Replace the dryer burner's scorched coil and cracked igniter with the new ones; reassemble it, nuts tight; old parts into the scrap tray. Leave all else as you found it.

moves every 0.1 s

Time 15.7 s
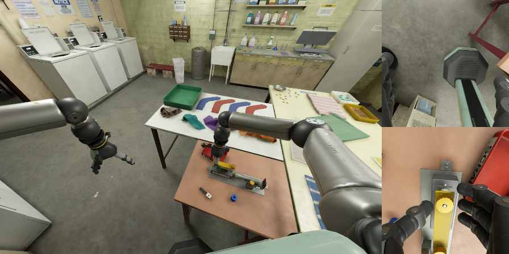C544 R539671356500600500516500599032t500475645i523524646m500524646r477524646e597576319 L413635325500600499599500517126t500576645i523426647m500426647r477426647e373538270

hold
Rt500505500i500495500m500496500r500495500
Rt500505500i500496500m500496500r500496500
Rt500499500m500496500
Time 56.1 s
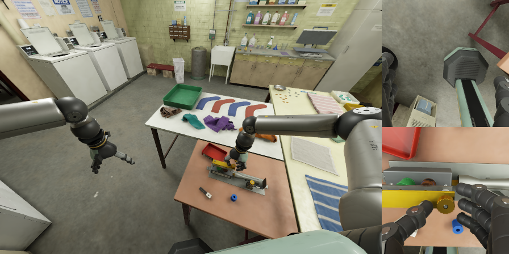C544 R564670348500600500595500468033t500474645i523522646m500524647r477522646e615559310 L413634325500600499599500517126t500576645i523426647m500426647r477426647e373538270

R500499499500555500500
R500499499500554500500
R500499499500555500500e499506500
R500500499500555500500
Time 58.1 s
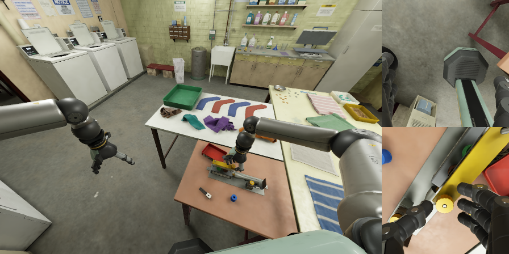C544 R564671348500600500472500596032t500474645i523524647m500524647r477524647e618573305 L413635325500600499599500517126t500576645i523426647m500426647r477426647e373539270

R500499499500556500500
R500499499500552500500
R500499498500533500500e499501501
hold
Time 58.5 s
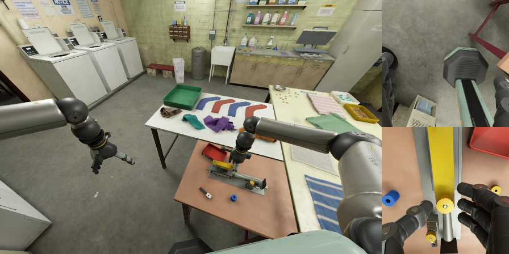C544 R564671348500600500531500595032t500474645i523524647m500524647r477524647e618575304 L413635325500600499599500517126t500576645i523426647m500426647r477426647e372539270

R500499499
hold
Rt500503500i500497500m500497500r500497500
Rt500506500i500494500m500494500r500494500
hold
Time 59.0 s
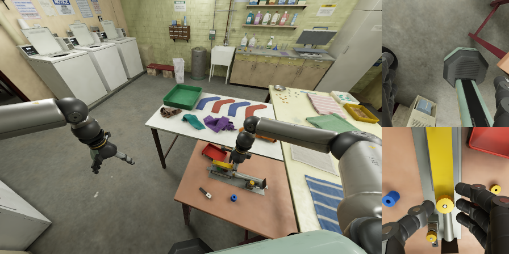C544 R564671348500600500531500595026t500477645i523520647m500520647r477520647e618575304 L413635325500600499599500517126t500576645i523426647m500426647r477426647e373539270

Rt500506500i500495500m500495500r500495500
Rt500504499i500497499m500497499r500497499
Rt500507497i500497498m500496498r500497498
Rt500510496i500495498m500494498r500495498
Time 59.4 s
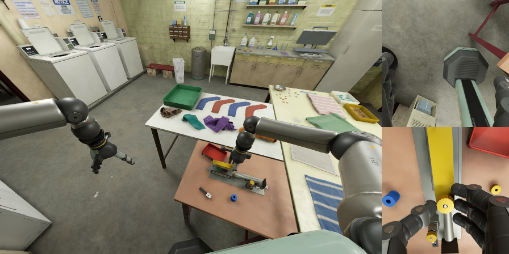C544 R564671348500600500531500595020t500481645i523516646m500518647r477516646e618575304 L413635325500600499599500517126t500576645i523426647m500426647r477426647e373539270

Rt500510496m500494498
R500499500500497500500m500493498
R500499500500479500500i500498500m500492498r500498500
R500498500500459500500t500509497
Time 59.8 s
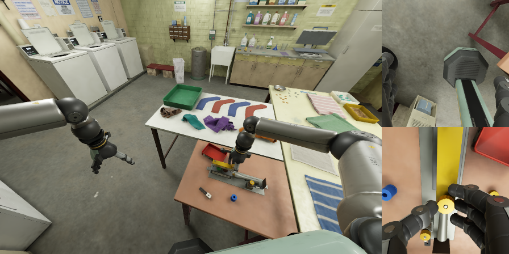C544 R564671348500600500510500599019t500482644i523512645m500518647r477512645e618575304 L413635326500600499599500517126t500576645i523426647m500426647r477426647e373539270

R500498500500450500500
R500499500501449501500i500499500r500499500e498495503
R500499500501447501500t500509497
R500498500500447500500
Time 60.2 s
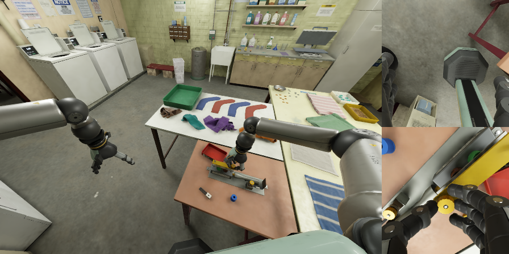C544 R564671348499600500439499579019t500482644i523512645m500518647r477511645e618573305 L413635326500600499599500517126t500576645i523426647m500426647r477426647e372539270

R500498500500448500500
R500499500501448500500t500507498e498492504
R499499500501448500500i500501500r500501500
R499498500500448500500t500506498m500493498
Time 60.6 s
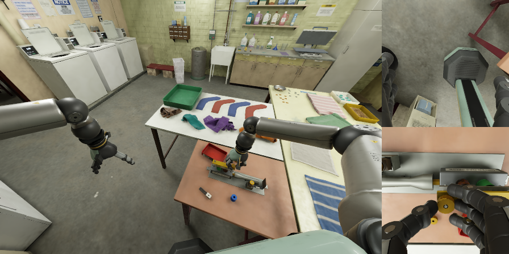C544 R564671348500600500401500514019t500482645i523512645m500518647r477511645e618570306 L413635326500600499599500517126t500576645i523426647m500426647r477426647e372539270

R499499500500448500500t500506498
R499499499500449500500t500505498i500501500m500494498r500501500
R499499499501449500500
R500499499501447500500t500506498m500493498e497492504
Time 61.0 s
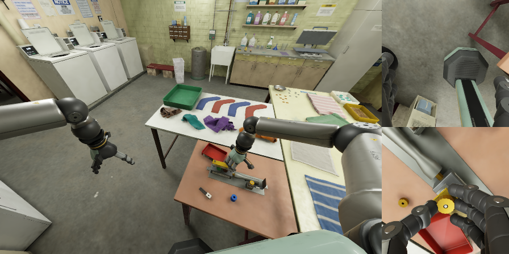C544 R564671348499600500420500441019t500482644i523513645m500518647r477512645e617569306 L413635325500600499599500517126t500576645i523426647m500426647r477426647e372539270

R500499499500449500500t500508498i500499500
R500499499500449500500t500509497m500492497r500499500
R500499498500449500500m500491497
R500499498501449500500t500507498
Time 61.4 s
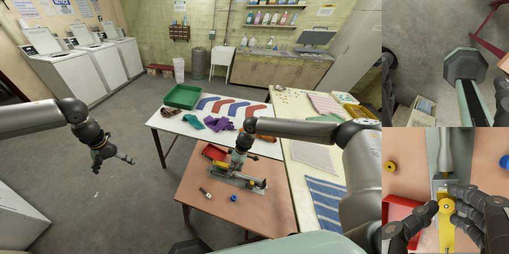C544 R564671348499600500483500401019t500482644i523512645m500519647r477512645e617566307 L413635325500600499599500517126t500576645i523426647m500426647r477426647e373539270

R500499498501448500500t500506498m500493498e495494505
R500499498500448500500t500505498i500501500r500501500
R500499498500448500500t500504499r500501501
R500499498501450500500t500503500i500502501m500494499r500502501
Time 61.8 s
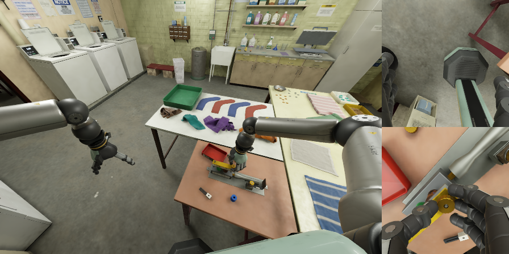C544 R564672348499600500556500417019t500482645i523512645m500519647r477513646e616564308 L413636325500600499599500517126t500576645i523426647m500426647r477426647e373539270

R500499499501449500500t500503499m500493498e496493504
R501499499501448500500m500495499
R501499499500448500500t500502499i500501500r500501500
R500500499500449500500i500501500
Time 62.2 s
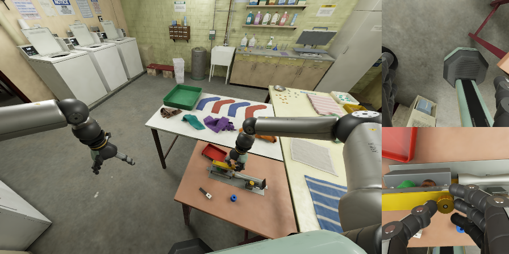C544 R564672348500600500598500480020t500481645i523514646m500518647r477514646e615561309 L413636325500600499599500517126t500576645i523426647m500426647r477426647e373539270

R500500499500448500500t500502499r500501500e494492506
R500499499501448500500
R500499499501448500500t500504499m500495498
R500499498500452500500t500506499i500499500m500494498r500499500
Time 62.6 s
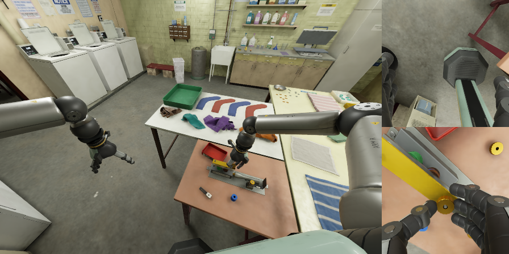C544 R564670348500600500585500553020t500481645i523514646m500518647r477514646e614556310 L413634325500600500599500517126t500576645i523426647m500426647r477426647e373538270

R500499499500470500500t500508498i500498500m500493498r500498500
Rt500507498
Rt500506498i500499500m500494498
R501499499500500500500t500504499i500501500r500501500
Rt500503499m500495498
Rt500502499m500496499
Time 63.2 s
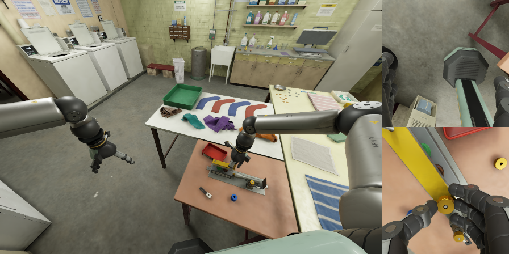C544 R564670348500600500573500568019t500481645i523513646m500518647r477513646e613555311 L413634325500600499599500517126t500576645i523426647m500426647r477426647e373538270

R500499499500501500500t500501500i500499500m500499500r500499500
Rt500501500i500499500m500501500r500499500
R500499499500501500500t500500499i500501500r500501500
R500499499500505500500t500499500m500501500
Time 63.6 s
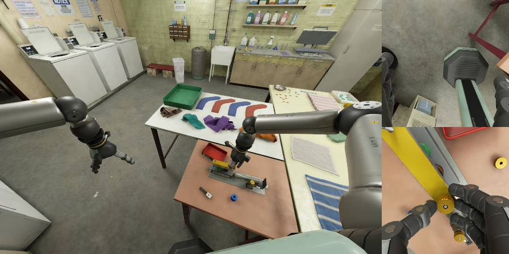C544 R564670348500600500574500567022t500480645i523513646m500519647r477513646e613555311 L413634325500600499599500517126t500576645i523426647m500426647r477426647e373538270

R500500499500524500500i500502500m500501500r500502500
R501500499500544500500t500497500i500503500m500503500r500503500
R501499499500553500500t500494499i500508500m500506499r500508500
R500499499500555500500t500493499i500508500m500505499r500509500
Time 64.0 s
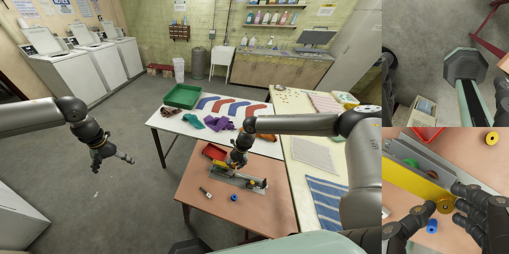C544 R564670348500600500598500519027t500477645i523517646m500522647r477517646e615558310 L413634325500600499599500517126t500576645i523426647m500426647r477426647e373538270

R500499499500556500500t500496500i500507501m500502500e500506500
R500499499500555500500t500499500
R500499499500555500500
R500500498500555500500i500501500
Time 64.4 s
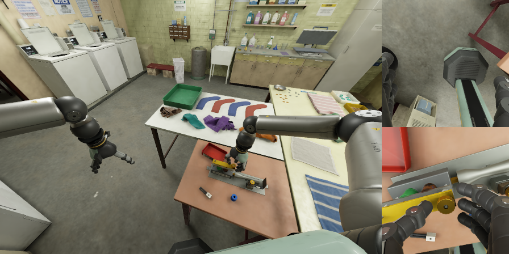C544 R564670348499600500581501441033t500474645i523523647m500524647r477524646e616561309 L413634325500600499599500517126t500576645i523426647m500426647r477426647e373538270

R500499499500555500500
R500499499500555500500e498506501
R500499499499555500500
R500499499500554500500
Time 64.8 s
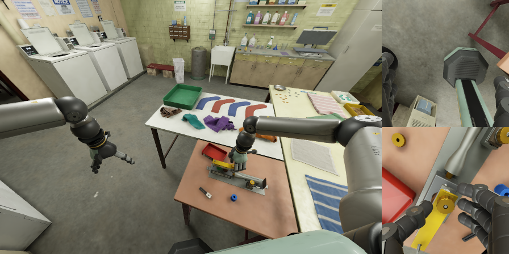C544 R564670348499600500512500401033t500474645i523524647m500524647r477524646e616564308 L413634325500600499599500517126t500576645i523426647m500426647r477426647e372538270

R500500498500555500500
R500499499500555500500e498506501
R500499499499556500500
R499499499500554500500
